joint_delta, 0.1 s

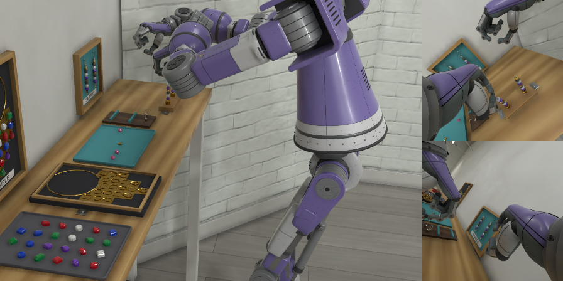R joints 62 27 -27 52 113 -67 -80, 614 -134 155, 26 62 -74, 30 68 67, 8, tips 17 31 106, 18 64 108, 6 43 74, -10 40 66. L joints 70 11 -71 99 23 -97 73, 479 -58 105, 1 0 -100, -100 -4 -1, 1, tips 17 -34 106, 18 -56 108, 6 -44 69, -10 -42 61. Torso joints 519. Base. Camera -265 1495 729, 32 -84 -44, -93 -37 4

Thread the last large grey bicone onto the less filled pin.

R500500500500500500500501t500499500i500500500m500500500r500500501 L488501493491487516503499t500498499i500503499m500500501
